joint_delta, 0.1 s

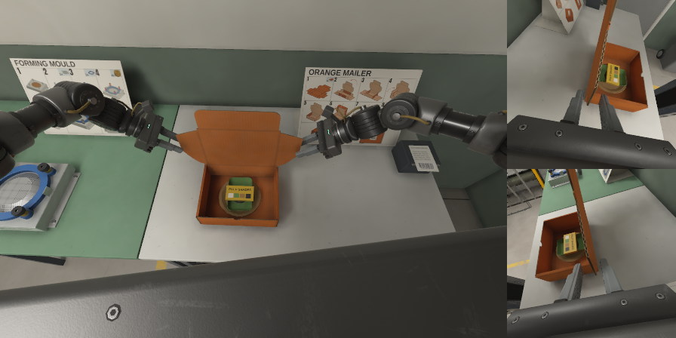R joints 57 53 -82 96 -37 14 47, 510 -205 199, 13 76 -64, 98 -17 -1, 31. L joints 69 35 -89 65 -54 36 25, 571 176 199, -12 -76 -64, -99 14 1, 28. Torso joints 933. Base. Head -7 60. Camera 117 -8 791, 49 -6 -87, -12 -99 0

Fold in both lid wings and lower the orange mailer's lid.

R495472501492504480506496 L486486512512510475519497 B500500500 E499500
